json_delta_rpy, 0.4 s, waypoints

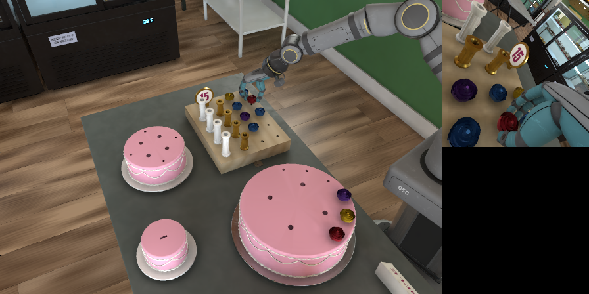R 229 -555 831, 0 0 -100, 50 -87 0, 24, tips 13 21 104, 20 57 105, 6 57 105. Base. Camera 885 158 1571, -42 -57 -70, -79 61 -2

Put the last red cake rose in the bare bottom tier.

{"arm": {"position": {"x": 13.8, "y": 27.2, "z": 40.7}, "rotation": {"roll": 0.0, "pitch": -0.1, "yaw": 1.6}, "grip": 0.11, "thumb": {"thumb_x": 0.8, "thumb_y": 9.8, "thumb_z": -2.5}, "index": {"index_x": -0.8, "index_y": -3.6, "index_z": -0.6}, "middle": {"middle_x": -0.1, "middle_y": -5.2, "middle_z": -1.7}}}
